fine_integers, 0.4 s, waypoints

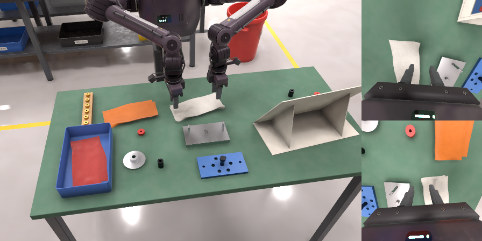R 468 -40 986, 0 0 -100, -99 -13 0, 40. L 441 155 986, 0 0 -100, 99 13 0, 40. Base. Camera 1437 -162 1872, -69 11 -72, 17 99 -1
46790,-3973,98624,23565,-20723,-14,3987,44146,15524,98618,20726,23609,61,4035,0,0,0

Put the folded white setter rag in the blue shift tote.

46884,-4171,98584,23561,-20778,-39,3987,44238,15332,98618,20751,23635,103,4035,-1491,1435,457
